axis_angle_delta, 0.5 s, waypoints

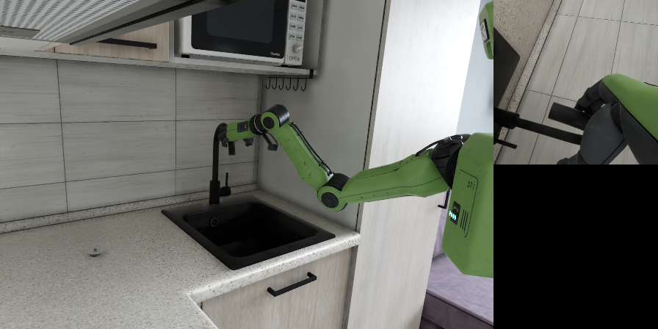R 650 -508 1165, 20 -85 -50, 97 23 1, 62, tips 15 8 124, 21 85 126, 4 85 125, -12 88 122. Camera 434 658 1366, 14 -96 -22, -99 -16 5

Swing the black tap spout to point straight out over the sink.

position: -2.4 -2.0 0.1; rotation: -0.91 -0.28 -0.31 4.8; gripper: 6.2; thumb: 0.0 0.0 0.0; index: 0.0 0.1 -0.1; middle: 0.0 0.0 0.0; ring: -0.1 -0.3 -0.1
